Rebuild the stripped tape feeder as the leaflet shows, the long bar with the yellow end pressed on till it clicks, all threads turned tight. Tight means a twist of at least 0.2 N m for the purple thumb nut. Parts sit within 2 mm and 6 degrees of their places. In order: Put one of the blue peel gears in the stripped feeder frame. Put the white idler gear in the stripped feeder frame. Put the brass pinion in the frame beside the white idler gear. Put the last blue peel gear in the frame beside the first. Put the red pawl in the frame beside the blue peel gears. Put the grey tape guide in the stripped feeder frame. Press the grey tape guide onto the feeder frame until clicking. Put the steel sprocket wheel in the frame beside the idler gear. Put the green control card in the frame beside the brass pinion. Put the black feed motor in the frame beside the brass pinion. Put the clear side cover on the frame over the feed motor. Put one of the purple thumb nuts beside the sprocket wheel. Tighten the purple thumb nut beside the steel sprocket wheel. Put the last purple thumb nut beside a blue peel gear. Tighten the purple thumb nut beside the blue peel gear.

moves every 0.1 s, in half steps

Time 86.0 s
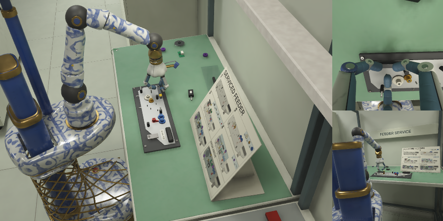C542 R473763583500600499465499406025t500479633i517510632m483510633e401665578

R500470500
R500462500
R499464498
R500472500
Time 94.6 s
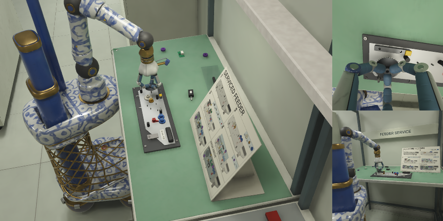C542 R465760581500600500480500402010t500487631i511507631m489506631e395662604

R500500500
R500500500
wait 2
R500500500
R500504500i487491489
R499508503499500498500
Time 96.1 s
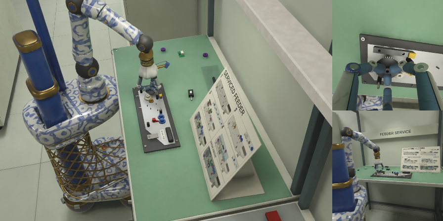C542 R464765582501600499480499402010t500486631i511507631m489506631e397662605

R500508500
R500510500
R500510500
R500508500
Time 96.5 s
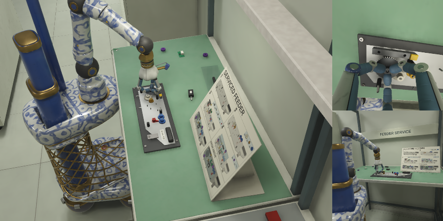C542 R464767582501600499480499402010t500486631i511507631m489506631e398662606

R500508500
hold
hold
R500500500
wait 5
Rt500506496i493495495m507496495
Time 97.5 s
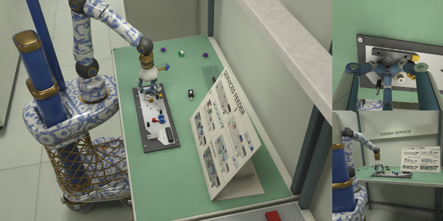C542 R464768582501600499480499402010t500486631i511507631m489506631e399662607

R502498499t500500499i499500500m501500500
Rt500499500i501500500m499500500
R500498500t500498500i502501500m499501500
Rt500498500m499501500
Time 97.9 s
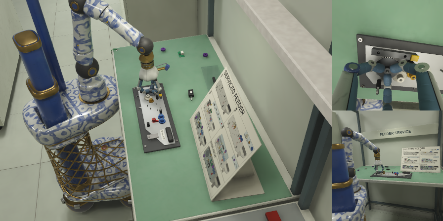C542 R464768582501600499480499402014t500484631i513507631m487507632e399662607

hold
R500498500
R500488500
R501476502t500498500i502501500m497501500
R506464515t500497501i504502501m496502500
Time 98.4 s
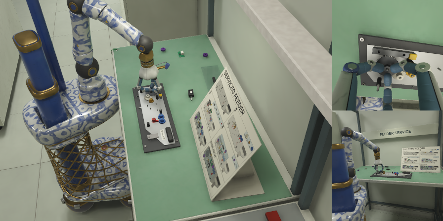C542 R464765582501600499480499402016t500483631i513508631m487508632e397662605

R516454533500498500500t500497501
R529458563500492500500m497502501
R541470591500488500500i502501501
R549484607501486502500
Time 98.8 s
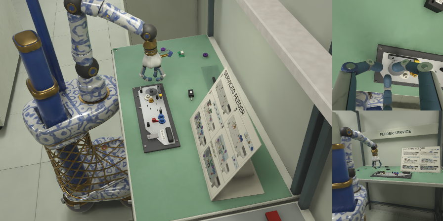C542 R469757592502600499484499401023t500480632i517510632m483510632e395662605

R550494611501484502500t500499500
R551500613501484502500
R551502613502484499500
R551504613502484499500
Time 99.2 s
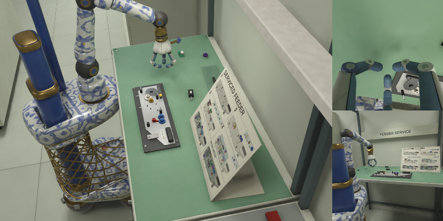C542 R481756619500600499497499400025t500479632i518510632m482510633e405664617

R551502613503484501500
R553504612503484501500
R553504612502482499500
R550506611502484499500
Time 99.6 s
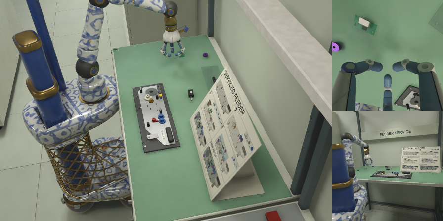C542 R493756643500600499509499400025t500479632i518510632m482510633e416669631

R548510608502484499500
R545516593502488499500
R537522574502492499500
R523526545
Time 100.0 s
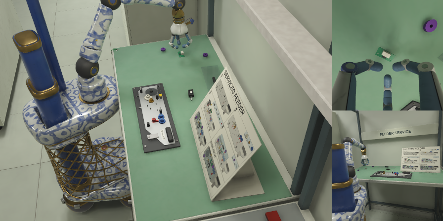C542 R502760664499600499518499402025t500479632i518510632m482510633e426678642

R512524521
R503514505
R501506502
hold
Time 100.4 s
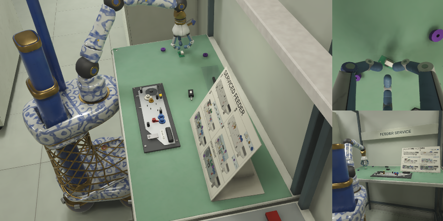C542 R503763667500600499519499402025t500479632i518510632m482510633e428680644

hold
R501500497
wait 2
R500500500
R500502500
